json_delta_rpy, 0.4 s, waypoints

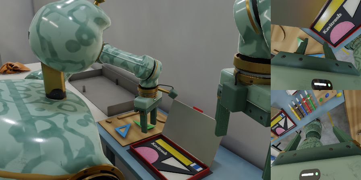R 347 -265 1133, 0 0 -100, -30 -95 0, 110. L 472 158 931, 5 0 -100, -91 -41 -4, 52. Base. Camera 17 -452 1369, 51 78 -37, 84 -55 0

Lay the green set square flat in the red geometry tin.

{"right": {"position": {"x": 0.2, "y": 0.1, "z": -0.2}, "rotation": {"roll": -0.1, "pitch": 0.0, "yaw": 0.0}}, "left": {"position": {"x": 33.9, "y": 52.2, "z": -14.9}, "rotation": {"roll": 0.4, "pitch": 2.1, "yaw": 5.8}}, "base": {"forward": -0.1, "left": 0.1, "turn_left": 0.0}}
